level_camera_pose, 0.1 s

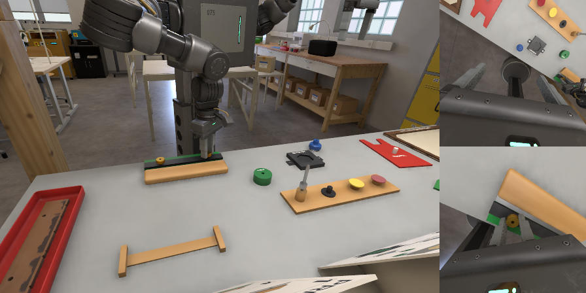R -31 373 631, 0 100 0, -52 0 -85, 26. L 408 28 763, 0 100 0, -81 0 -58, 110. Camera 414, 1 49 87, 100 -3 0
R492593408500600500448500415026 L602507441500600500419500442110

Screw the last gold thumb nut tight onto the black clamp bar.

R492593408500600500448500415040
